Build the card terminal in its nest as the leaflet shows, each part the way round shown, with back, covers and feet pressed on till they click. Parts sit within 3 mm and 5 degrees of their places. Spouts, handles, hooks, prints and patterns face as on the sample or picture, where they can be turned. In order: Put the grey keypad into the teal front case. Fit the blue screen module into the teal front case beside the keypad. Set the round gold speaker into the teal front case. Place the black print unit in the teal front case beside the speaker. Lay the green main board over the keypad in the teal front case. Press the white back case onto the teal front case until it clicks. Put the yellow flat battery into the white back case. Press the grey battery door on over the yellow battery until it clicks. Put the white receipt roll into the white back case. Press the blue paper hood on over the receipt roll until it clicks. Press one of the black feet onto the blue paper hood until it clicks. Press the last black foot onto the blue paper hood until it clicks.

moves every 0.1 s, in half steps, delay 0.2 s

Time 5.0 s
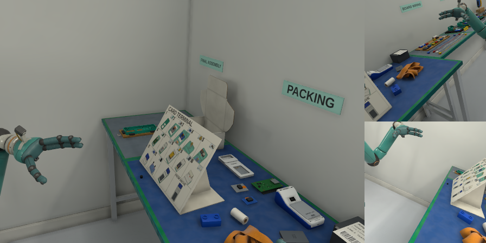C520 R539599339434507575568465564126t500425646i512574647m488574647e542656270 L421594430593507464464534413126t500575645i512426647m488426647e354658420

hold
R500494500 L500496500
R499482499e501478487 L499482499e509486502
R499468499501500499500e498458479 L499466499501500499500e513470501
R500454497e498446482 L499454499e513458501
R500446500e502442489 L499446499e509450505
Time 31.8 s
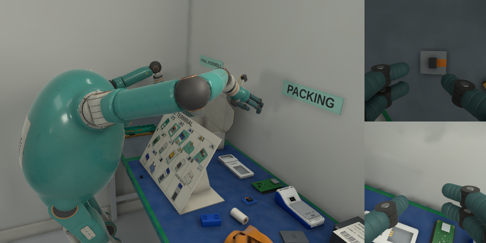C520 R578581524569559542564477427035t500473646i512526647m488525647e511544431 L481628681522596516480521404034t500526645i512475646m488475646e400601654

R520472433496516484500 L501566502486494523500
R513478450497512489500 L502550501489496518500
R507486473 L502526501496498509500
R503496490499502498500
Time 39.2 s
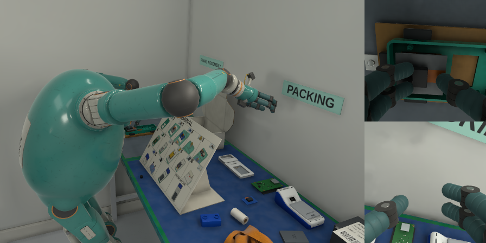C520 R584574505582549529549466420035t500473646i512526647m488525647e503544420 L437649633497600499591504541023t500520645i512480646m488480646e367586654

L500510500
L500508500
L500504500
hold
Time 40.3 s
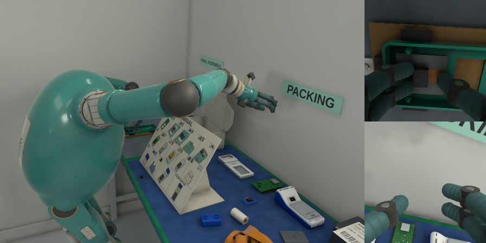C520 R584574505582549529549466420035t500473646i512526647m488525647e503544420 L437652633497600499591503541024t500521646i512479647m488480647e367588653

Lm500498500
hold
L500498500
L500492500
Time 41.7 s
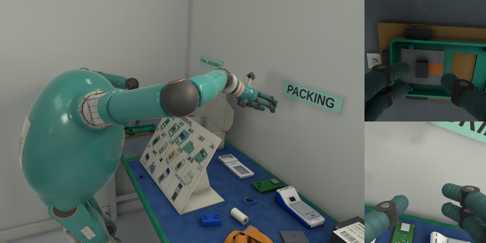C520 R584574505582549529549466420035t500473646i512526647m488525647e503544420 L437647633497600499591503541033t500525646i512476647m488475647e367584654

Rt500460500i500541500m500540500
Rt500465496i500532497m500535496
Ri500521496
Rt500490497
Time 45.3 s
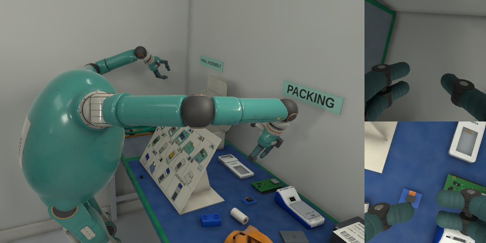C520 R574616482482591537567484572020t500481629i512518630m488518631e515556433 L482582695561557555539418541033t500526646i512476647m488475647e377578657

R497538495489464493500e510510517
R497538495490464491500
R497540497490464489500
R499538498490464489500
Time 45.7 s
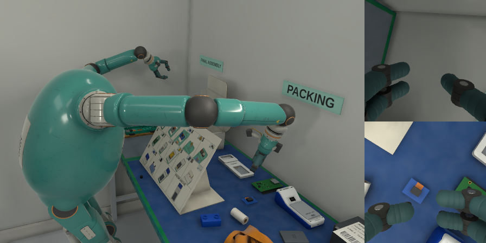C520 R573624480479595524544488589020t500481629i512518630m488518631e518558437 L482582695561557555539418541033t500526646i512476647m488475647e377578657

R498540499492464490500
R498540499493464488500
R498538499493464488500
R498538499495464488500
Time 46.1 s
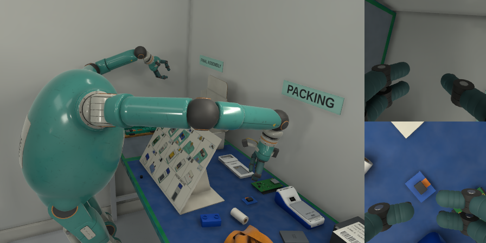C520 R573633480481598512518492598020t500481629i512518630m488518631e519561438 L482582695561557555539418541033t500526646i512476647m488475647e377578657

R498540499497464489500
R498540499497464487500e496502493
R498538499497466487500
R498534499497468487500
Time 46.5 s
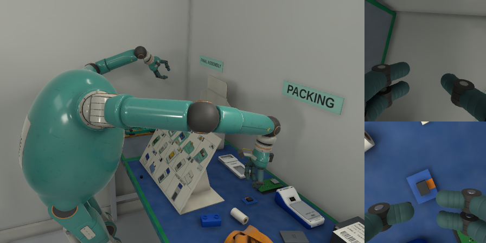C520 R573641479488599504490495599020t500481629i512518630m488518631e519563438 L482582695561557555539418541033t500526646i512476647m488475647e377578657

R498532499499472489500
R498524499500476492500
R498516499500484494500
hold
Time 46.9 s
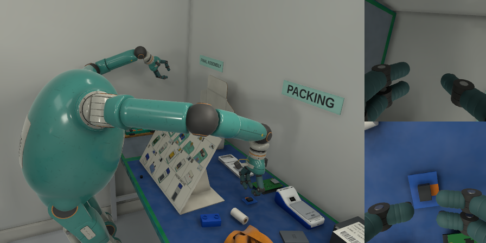C520 R572649479497600500466499594020t500481629i512518630m488518631e519564436 L482582695561557555539418541033t500526646i512476647m488475647e377578657

hold
hold
R502512501
R504526501
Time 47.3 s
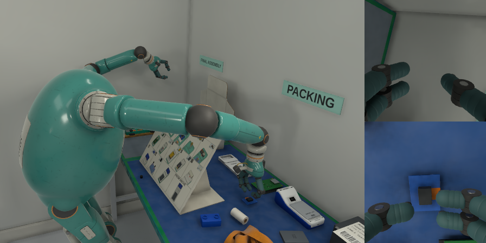C520 R572651479500600500459500591020t500481629i512518630m488518631e518565436 L482582695561557555539418541033t500526646i512476647m488475647e377578657

R502532501
R502528501
R502522501
R500516500
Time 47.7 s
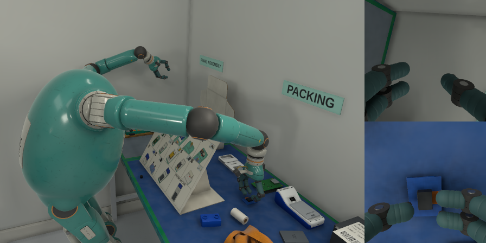C520 R573655479500600500460500591020t500481629i512518630m488518631e519567437 L482582695561557555539418542033t500526646i512476647m488475647e377578657

hold
R500502500
hold
hold
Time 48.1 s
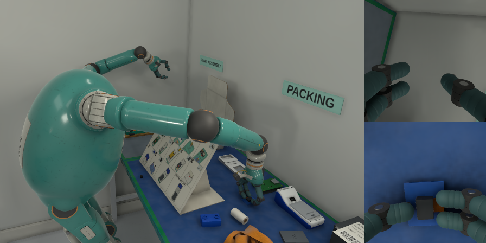C520 R573659479500600500460500592020t500481629i512518630m488518630e519569438 L482582695561557555539418541033t500526646i512476647m488475647e377578657

R500502500
R500504500
hold
R500504500
hold
Rm500501501
Rt500505501i500497501m500497501
Ri500496501m500496501
Rt500505500i500496500m500496500
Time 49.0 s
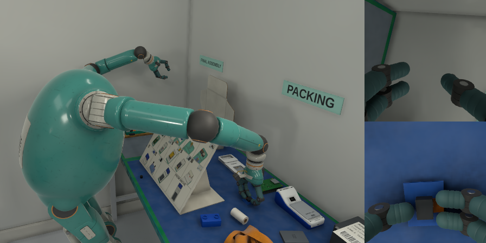C520 R573659479500600500460500592020t500481629i512518630m488518630e519569438 L481582695561557555539418542033t500526646i512476647m488475647e377578657

Rt500498500i500495500m500495500
Rt500499499i500499500m500499500
Rt500501499
hold
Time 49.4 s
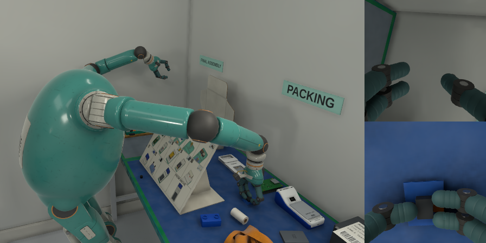C520 R573659480500600500460500592013t500483630i512514630m488514630e519569438 L481582695561557555539418542033t500526646i512476647m488475647e377578657

Rt500503499i500499500m500499500
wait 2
R501498498 L514496487498504493500
R501492498 L528492472498508485500
R500482500 L542486459497512479500
R499472502 L548480451496514474500
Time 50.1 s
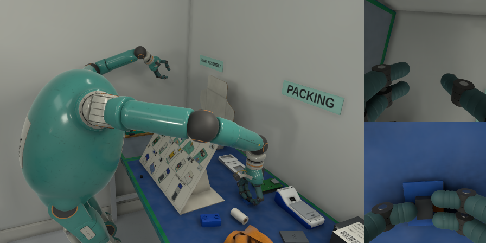C520 R573659479500600500460500592013t500484629i512514631m488514630e519569438 L483582694562556554538417542033t500526646i512476647m488475647e377578657

R500454500e495472495 L552472443496514470500
R500436500e494464492 L554466438497516466500
R500418500e492462490 L550458435497516466500
R500410500e490464489 L545456433495514465500
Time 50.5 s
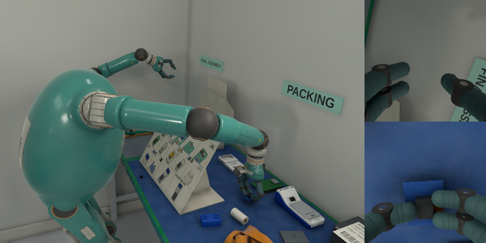C520 R573653479500600500460500591013t500484629i512514631m488514631e519566436 L493578684576545547526413541033t500526646i512476647m488475647e381585657

R502402501e488460491 L538448434495514465500
R500402500 L534446433495514465500
R499402502 L530440433495512464500
R500402500499502502500 L524440434495510464500
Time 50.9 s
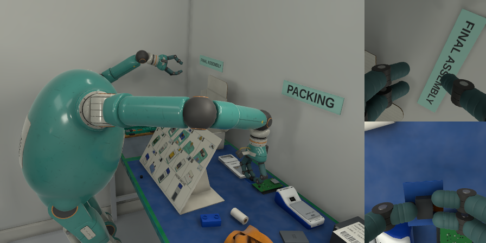C520 R573633479501600500460500591013t500484629i512514631m488514631e516557434 L503567669590525536508409542033t500526646i512476647m488475647e388593657

R502402501 L517436436495510465500
R502402501 L511434437493510465500
R500402500e494464509 L503436441492510467500
R500402500 L499442448492508469500e543526485
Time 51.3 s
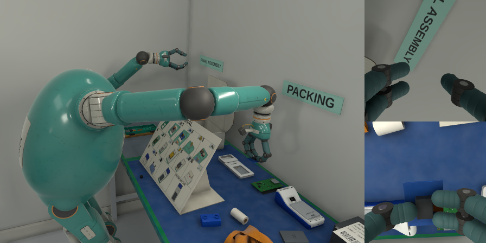C520 R573612479500600500460500592013t500484629i512514631m488514631e514551433 L509553655596501528488412545033t500526646i512476647m488475647e398602654

R500408500 L497452458494506476500e537520485
R501414502 L496462468495506480500e530516487
R502434501 L498482483e517512492
R500448500 Le505504497
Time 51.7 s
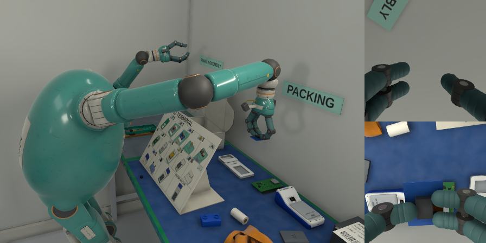C520 R573591479500600500460500592013t500484629i512514631m488514631e513543436 L509540643595481523472419551033t500526646i512476647m488475647e408607651

R500468500
L500504500500500500500
hold
hold
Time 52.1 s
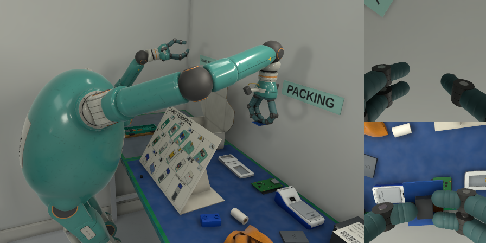C520 R573579479500600500460500592013t500484629i512514631m488514631e513539439 L508537641595477522469421553033t500526646i512476647m488475647e410609650

B500500501
B499501506
B497501516
B495502528
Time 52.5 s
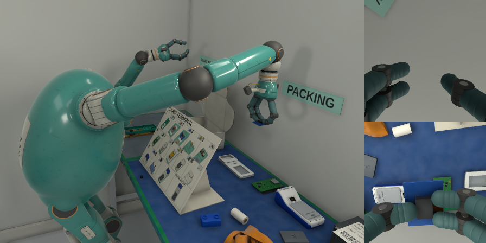C520 R573580480500600500460500592013t500484629i512514631m488514631e513539439 L508538641595477522469421553033t500526646i512476647m488475647e410609649

B493502540
B491503550
B490504559
B489504566
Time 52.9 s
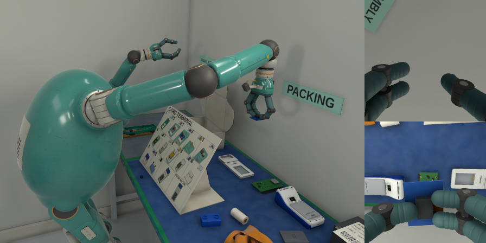C520 R574580495500600500451500587013t500484629i512514631m488514631e517539447 L494538650592477531464421550033t500526646i512476647m488475647e398609649

B488504572
B487504576
B486505578
B486505578
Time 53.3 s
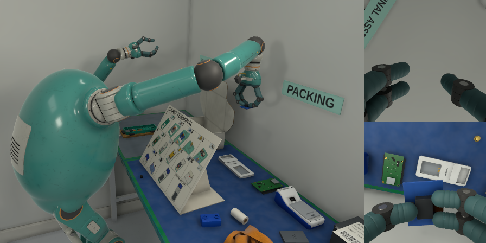C520 R570580529500600500435500576013t500484629i512514631m488514631e524539469 L460538664584477549455421541033t500526646i512476647m488475647e368609644

B487504576
R500500500t500501500i500498498m500498498 B488504573
B489504566
B489504560
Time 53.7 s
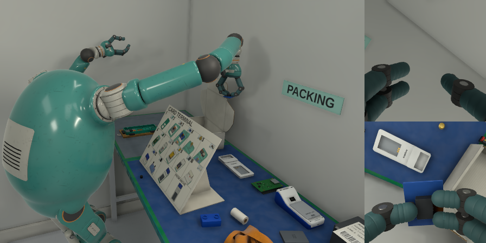C520 R556579565500600499419500558013t500484629i512514631m488514631e526539496 L418538671571477567446421530033t500526646i512476647m488475647e333609630

B491503552
B493502542
B495502531
R503502501 B497501520
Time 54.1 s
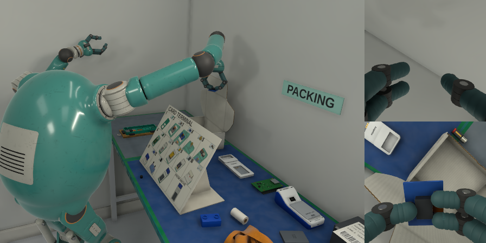C520 R541579589500600500410500544013t500483630i512514630m488514630e523539518 L388537670558477578442421520033t500526646i512476647m488475647e309609614

hold
hold
hold
R490492506500508500500 B500500501
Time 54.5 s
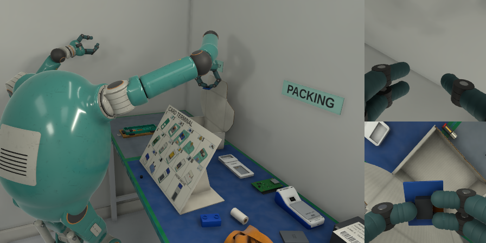C520 R537579596500600500408500539013t500483630i512514630m488514630e521539525 L379538669554477581441421517033t500526646i512476647m488475647e302609607

R474482511500518500500
R458486519500526500500
R445500525500530500500
R436512530500534500500
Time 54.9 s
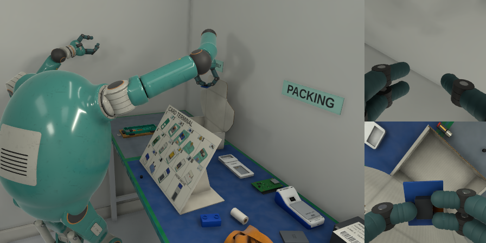C520 R533577597500600500412500547013t500483630i512514630m488514630e521539526 L379538669554477581441421517033t500526646i512476647m488475647e302609607

R433518532500538500500
R431524533500540500500e490494525
R433526532500540500500e487494525
R432526530501540502500e486498527
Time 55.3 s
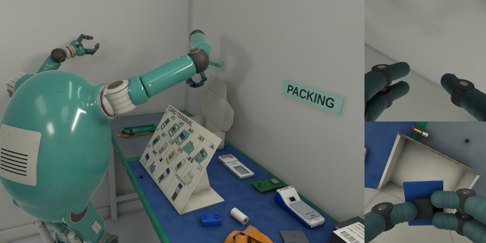C520 R520580604500600499427501568013t500483630i512514630m488514630e519538531 L379538669554477581441421517033t500526646i512476647m488475647e302609607

R432530530501540502500e486500530
R433528532502540499500
R435532531500538500500
R436532530500538500500
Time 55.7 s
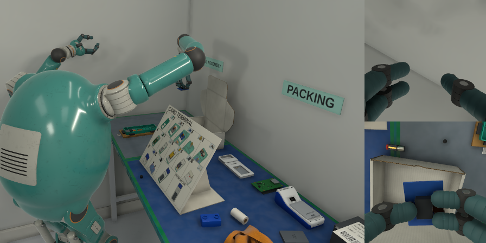C520 R505586611500600499450500587013t500483630i512514630m488514630e516537537 L379537668554477581441421517033t500526646i512476647m488475647e302609607

R436534530500540500500
R436534530502540499500t500502499i500499500m500499500
R436536530503540501500e474502537
R436536530501540502500e471502537
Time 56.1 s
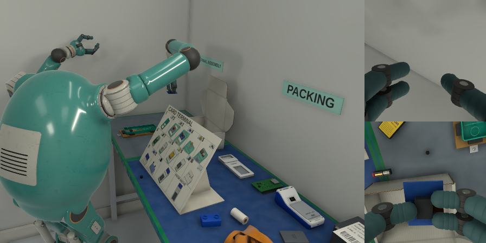C520 R491593617500600499478501597013t500483630i512514630m488514630e511538545 L379538669554477581441421517033t500526646i512476647m488475647e302609607

R438536529501540502500e469504538
R438540529500540500500
R440540528500538500500
R441544527500538500500
